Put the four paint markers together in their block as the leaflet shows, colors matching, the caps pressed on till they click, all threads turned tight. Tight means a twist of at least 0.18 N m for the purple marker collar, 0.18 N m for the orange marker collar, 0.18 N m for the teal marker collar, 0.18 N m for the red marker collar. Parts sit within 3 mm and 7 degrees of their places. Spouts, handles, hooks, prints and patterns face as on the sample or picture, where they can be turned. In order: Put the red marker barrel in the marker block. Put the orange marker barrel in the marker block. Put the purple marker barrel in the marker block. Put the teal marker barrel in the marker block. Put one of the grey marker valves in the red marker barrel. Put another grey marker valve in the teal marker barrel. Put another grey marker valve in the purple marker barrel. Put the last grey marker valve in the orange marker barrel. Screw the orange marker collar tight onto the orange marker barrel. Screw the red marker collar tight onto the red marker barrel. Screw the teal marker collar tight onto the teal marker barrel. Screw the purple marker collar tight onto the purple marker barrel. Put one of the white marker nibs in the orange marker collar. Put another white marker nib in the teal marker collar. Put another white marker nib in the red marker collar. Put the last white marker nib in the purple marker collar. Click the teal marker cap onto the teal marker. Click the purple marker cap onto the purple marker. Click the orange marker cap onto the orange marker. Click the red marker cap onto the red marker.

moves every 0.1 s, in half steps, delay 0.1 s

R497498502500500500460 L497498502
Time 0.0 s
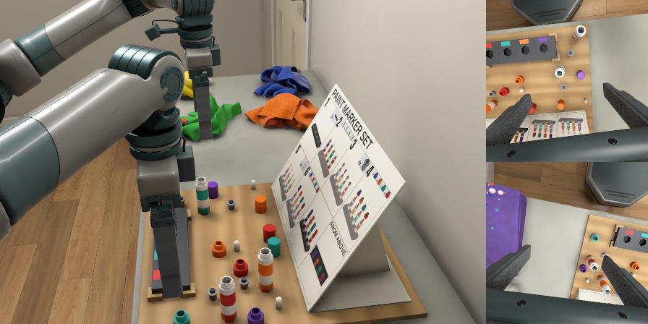C530 R469623394500600500484500599128e417569328 L472627510500600500484500599128e430572584

R503502510500500500460 L492498513
R511508524500500500460 L481498531
R522524543500500500460 L468498558
R531546562500500500460 L457498584
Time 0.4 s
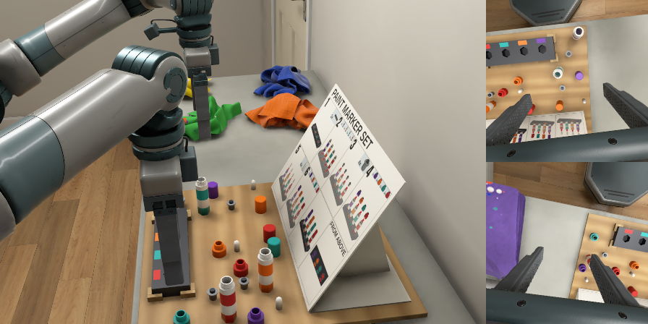C530 R470624395500600500484500599070e418569329 L471627513500600500484500599128e430572585

R537568574 L447498604
R543584582e571496559 L441500615e425516597
R544592584e576500566 L437500623e416518599
R546596586e578504569 L434500626e408520598
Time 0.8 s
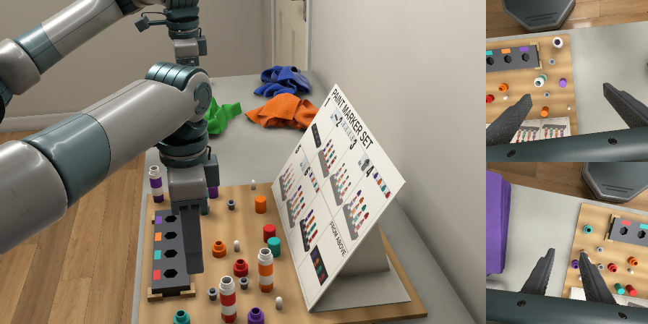C530 R476634407499600500484500599044e426568336 L463627528500600500484500599128e421575598

R541594579500500497500 L432498627e403526594
R538590572 L432498627e401530588
R529578556 L433498629e397534583
R521564539 L435498627e395536577
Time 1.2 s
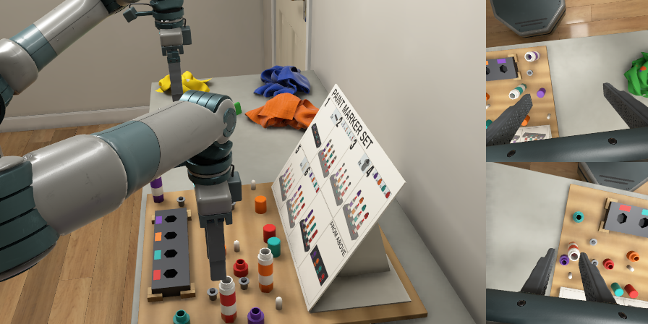C530 R483649419499600499484500599044e438569346 L453627548500600500484500599128e406578613

R512544523 L434498626e393538571
L434498626e389536565
L436498619
L442500610
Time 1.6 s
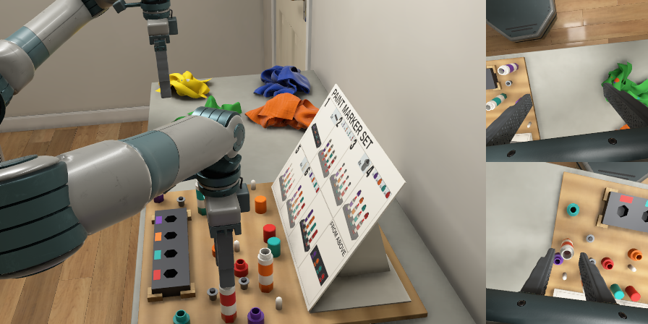C530 R485656423500600500484500599044e443571350 L443627568500600499484501599128e388584625

L450500591
L461500571
L474498546
hold
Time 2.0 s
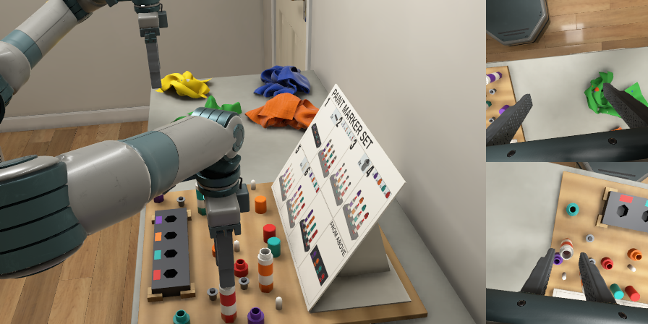C530 R485656423500600500484500599044e443571350 L436628582500600500484500599128e374589632

L493498510
hold
L497498500
hold
hold
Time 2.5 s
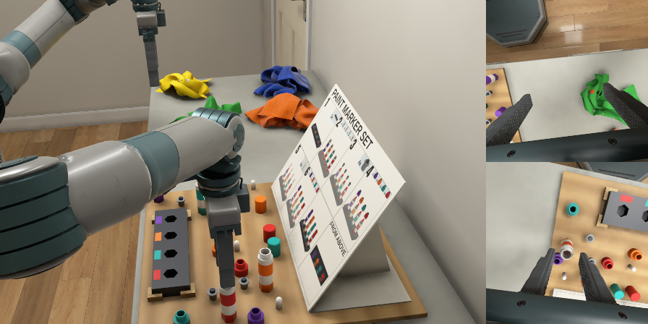C530 R485656423500600500484500599044e443571350 L435628585500600500484500599128e371590633

hold
hold
R497496500 L498496497
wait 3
R498502497
R498518497
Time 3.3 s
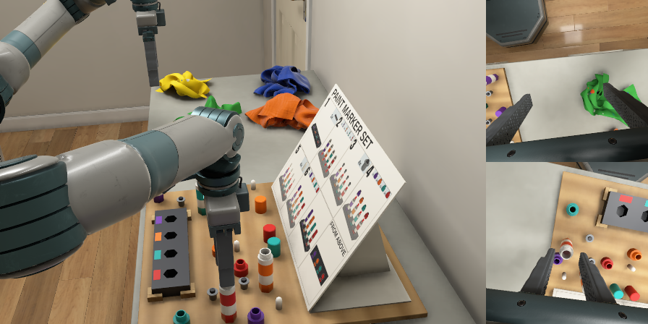C530 R485656423500600500484500599044e443571350 L435627584500600500484500599128e372590632

R499540496
R500556497
R500564497
R499550498
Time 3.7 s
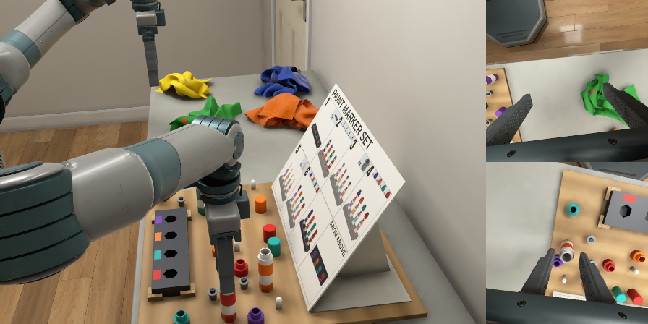C530 R485661423500600500484500599044e444573350 L435627584500600500484500599128e372590632

R497532500 L496498498
R497514500
hold
hold
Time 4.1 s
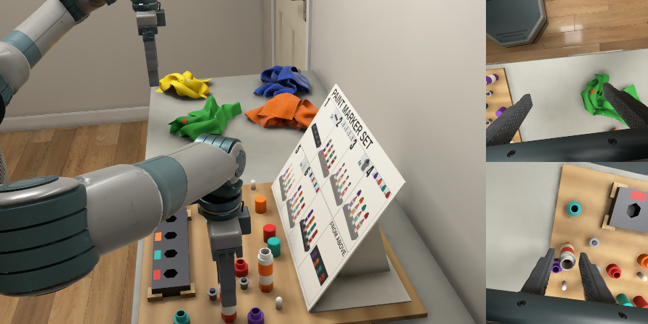C530 R485667423500600500484500599044e446577350 L435627584500600500484500599128e372590632

R499500498500500500460
R499500498500500500460
R499498498500500500460
R499498498500500500490
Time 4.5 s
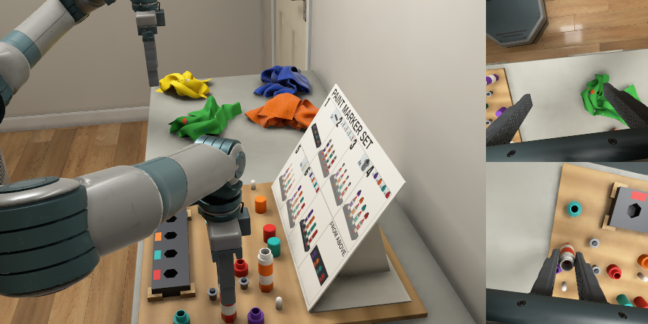C530 R485668423500600500484500599027e446577350 L434627584500600500484500599128e371590632

R499496498500500500490
R496480501500500500490e499486506
R489460506e495476506
R471446521e494466512
R448444541e497462520
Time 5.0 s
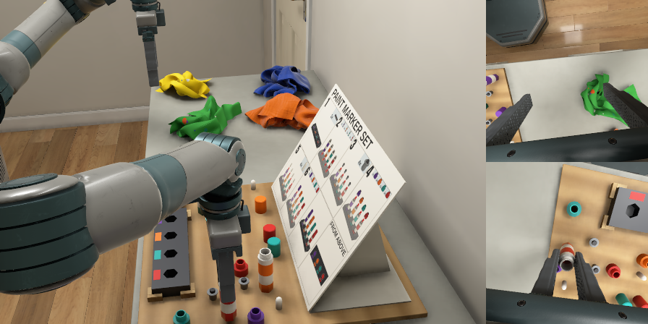C530 R485666423500600500484500599027e445575351 L435627584500600500484500599128e371590633

R425452560500498500500e504460532
R410462574e509458543
R403474581e515460554
R400482583e518462559
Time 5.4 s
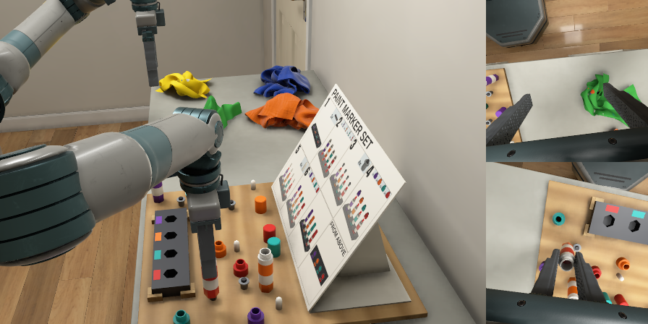C530 R475658431501600500483501599027e445569354 L434627584500600500484500599128e371590633

R405494577e521468562
R415502567
R440516547501498502500
R461526528
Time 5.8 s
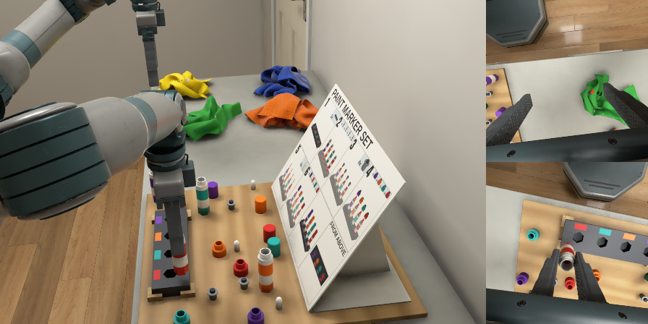C530 R460656444501600499483501599027e448562365 L434627584500600500484500599128e372590632

R481524511
hold
hold
hold
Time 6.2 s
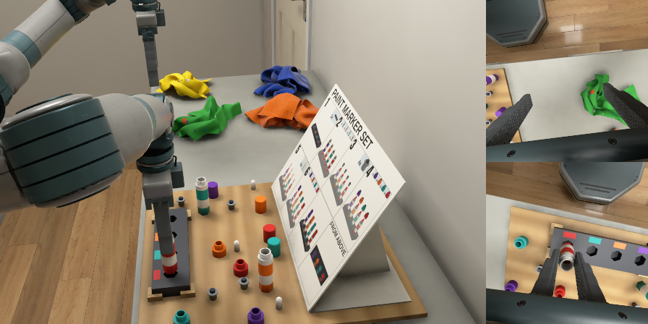C530 R456660447500600500482500598027e450564367 L435627584500600500484500599128e372590632

hold
L499498498
hold
R499504498
R499508498
R498514497
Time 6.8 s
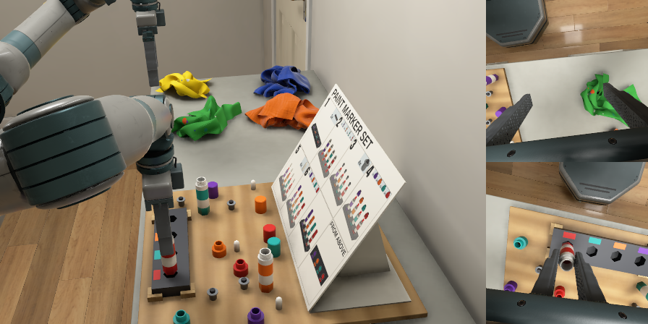C530 R456660447500600500482500598027e450564367 L435627584500600500484500599128e372590632

R498516497
R498520497
R497524500
R499524498
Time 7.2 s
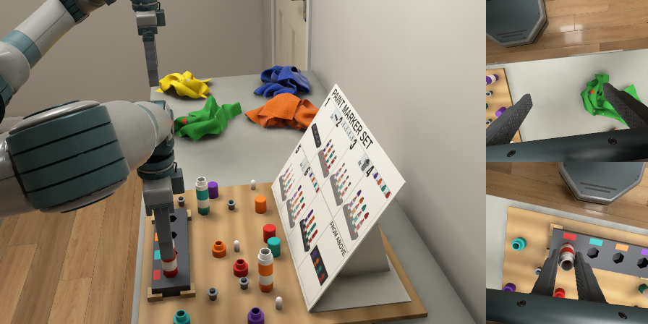C530 R456663447500600500482500598027e451565367 L435627584500600500484500599128e372590632

R499520498
R499512498e505502506
hold
hold
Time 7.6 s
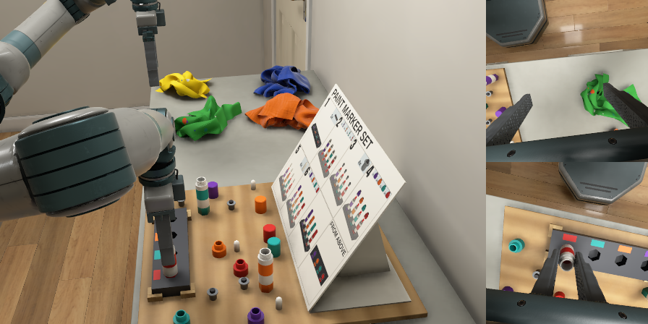C530 R456666447500600500482500598027e452567368 L435627584500600500484500599128e372590632

hold
hold
R499502498500500500517
hold
hold
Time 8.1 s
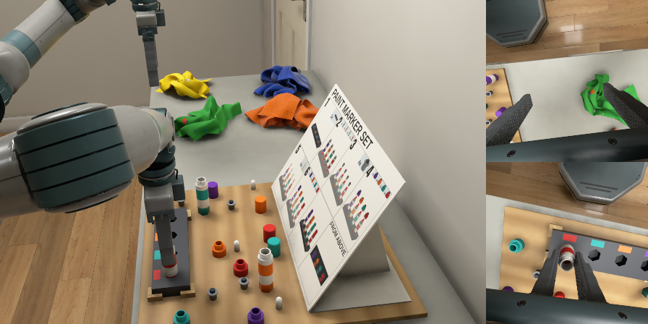C530 R456666447500600500482500598044e452566369 L435627584500600500484500599128e372590632

hold
R496486498
R498466497
R505442496
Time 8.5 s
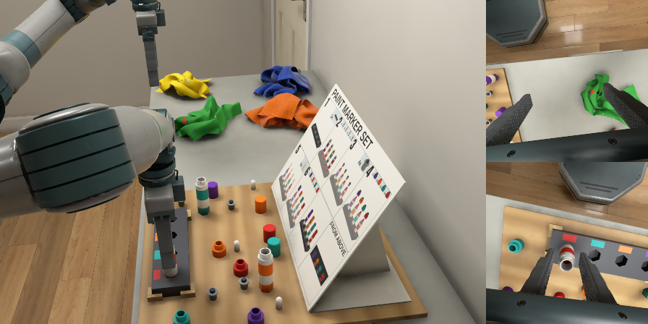C530 R456666447500600500482500598044e452566368 L435627584500600500484500599128e372590632

R518420497
R545418494e478474487
R579432489e487488489
R607456483e500504497
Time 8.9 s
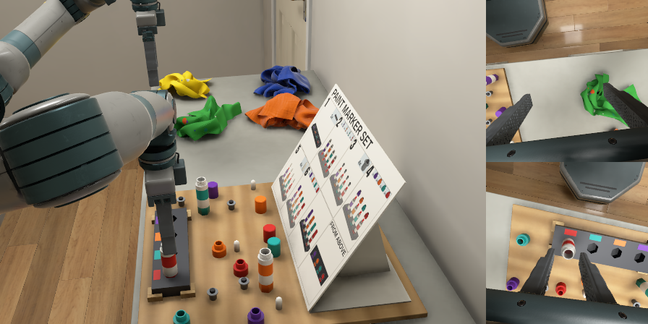C530 R459656447500600500482500598044e449562366 L434627584500600500484500599128e372590633

R627478481e514520505
R633496479e522528513
R636506479e528532521
R631514478e531534525
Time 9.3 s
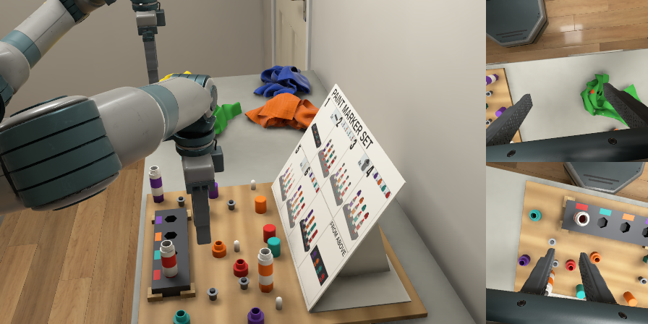C530 R479651444499600500482500598044e451565367 L435627584500600500484500599128e372590632

R620518481
R600522484
R573526488
R547522493
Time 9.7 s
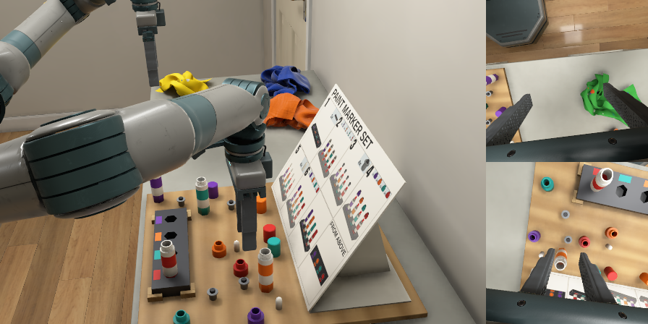C530 R498654441499600500483500598044e455570370 L435627584500600500484500599128e371590633

R524514495
hold
hold
R499500498
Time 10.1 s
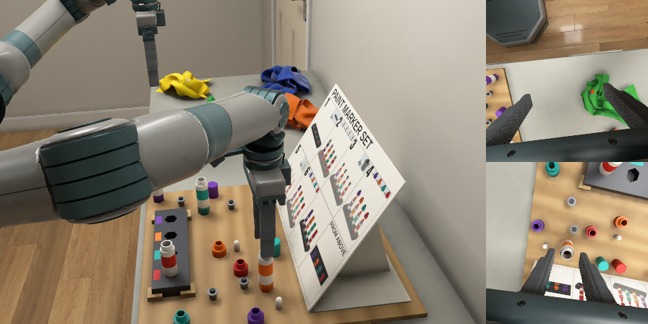C530 R502656441500600500482500598044e456572371 L435627584500600500484500599128e371590633

hold
hold
R499518498
R499538498
R499558498
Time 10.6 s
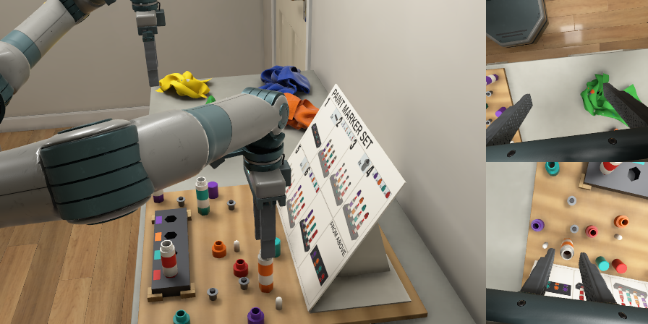C530 R502658441500600500482500598044e456572371 L434627584500600500484500599128e371590633

R499562498e514530505
R499550498e510520507
R499532498e508514507
hold
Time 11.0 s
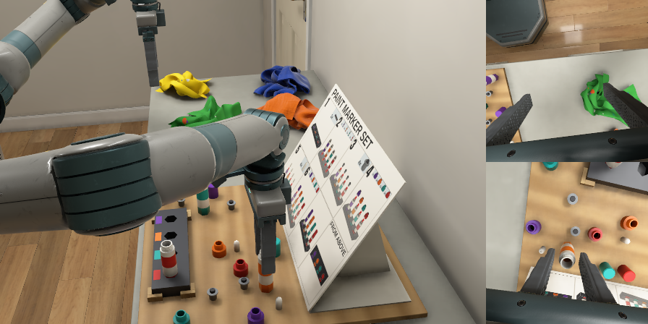C530 R502667441500600500482500598044e458576372 L435627584500600500484500599128e371590633

hold
hold
R499500498500500500460
R499498498500500500460
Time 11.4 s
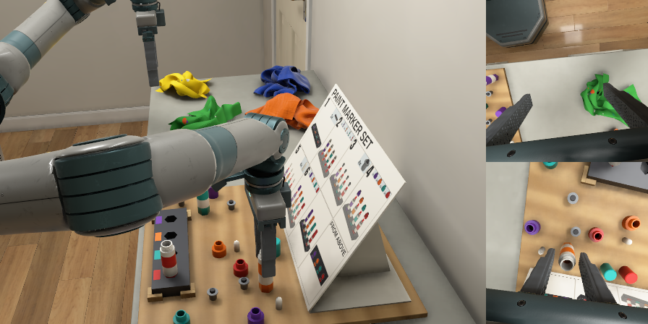C530 R503668441500600500482500598033e458577372 L435627584500600500484500599128e371590632

R499498498500500500467
hold
R496494498
R494478499500496500500
R492456503500492500500
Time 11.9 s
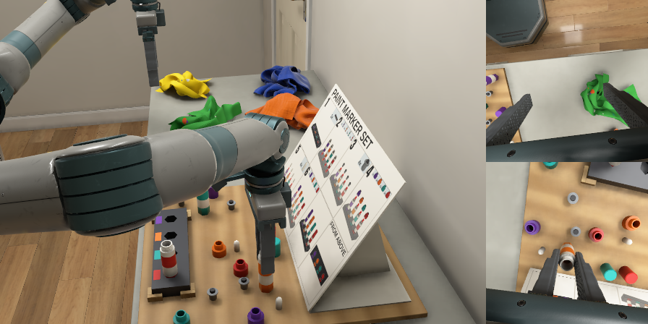C530 R502668441500600499482501598027e458577372 L435627584500600500484500599128e371590632

R475438516500488500500
R452430533500488500500
R422442552500488500500e490456520
R403458567500488500500e494458529
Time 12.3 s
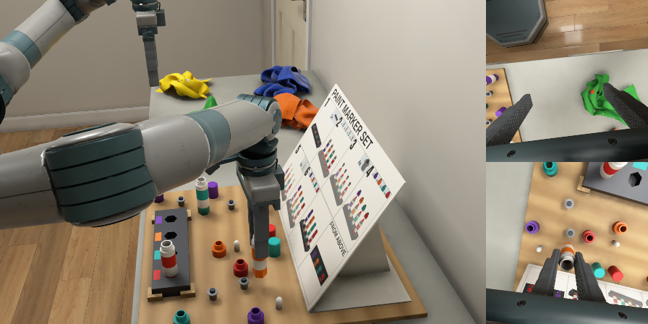C530 R497658445500600499476501597027e456571372 L435627584500600500484500599128e371590632

R390476576500488500500e498462538
R386488579501488502500e504470546
R383496581501488502500e508472554
R383500581501488502500e508474561
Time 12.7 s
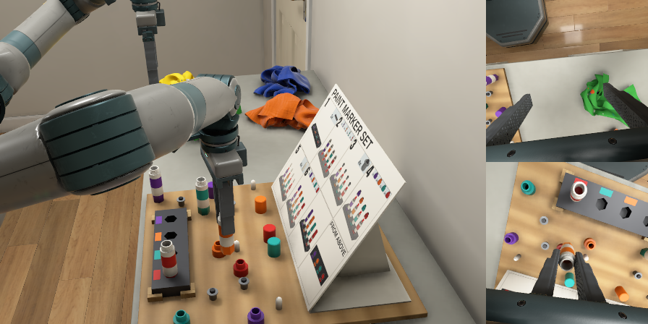C530 R482655456501600499471501596027e456566377 L434627584500600500484500599128e372590632

R382502582501486502500e509476570
R385504580501486502500e509478576
R392508572501488502500
R406512564501488502500
